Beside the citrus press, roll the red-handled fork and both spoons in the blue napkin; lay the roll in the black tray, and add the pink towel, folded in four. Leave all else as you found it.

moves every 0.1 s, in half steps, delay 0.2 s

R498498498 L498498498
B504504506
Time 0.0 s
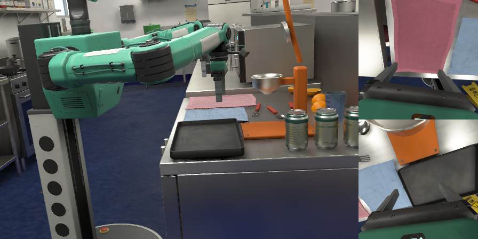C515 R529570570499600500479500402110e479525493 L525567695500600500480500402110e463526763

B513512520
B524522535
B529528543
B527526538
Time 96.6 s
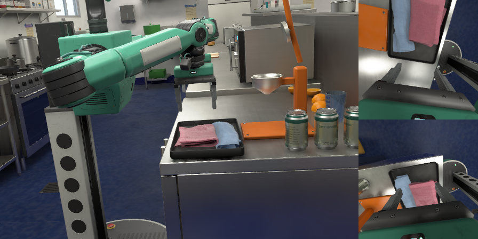C515 R506564516501600504400500508090e432528461 L511563592500600496400501508089e526513687

hold
L498500502502500500500
hold
hold
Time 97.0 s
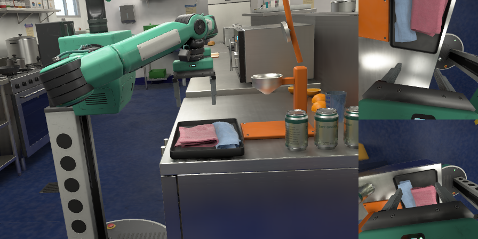C515 R505561512500600500400500507090e432528461 L512561597501600500400501508089e526512688

hold
hold
hold
hold
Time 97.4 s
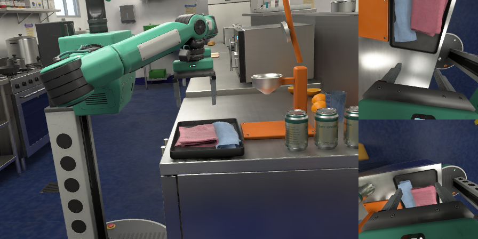C515 R505561512500600500400500507090e432528461 L512561597500600500400500508089e526512688

hold
hold
R498498502
hold
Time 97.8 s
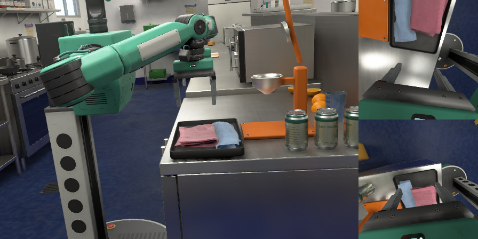C515 R505561512500600500400500507090e432528461 L512561597500600500400500508089e526512688

done
